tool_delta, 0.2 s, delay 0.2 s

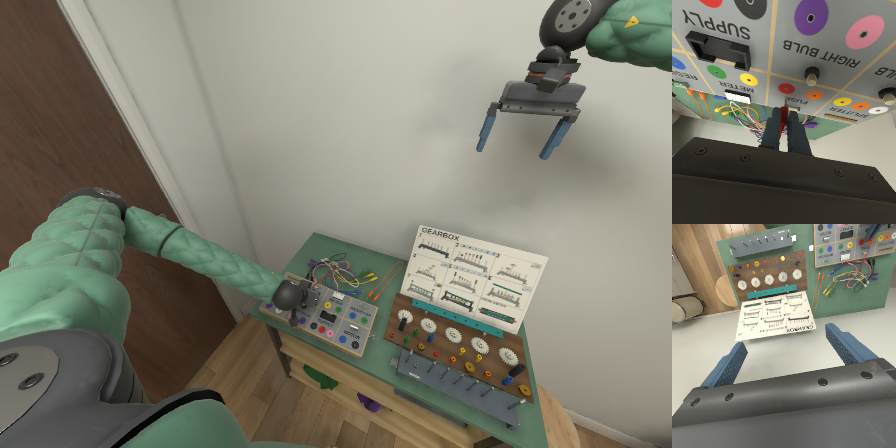R 379 179 476, 0 100 0, -93 0 36, 110. L -92 744 497, 26 79 55, -91 1 41, 11. Camera 827, 0 63 78, 100 0 0

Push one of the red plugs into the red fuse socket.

R501500500500500500500 L504500506500500500489
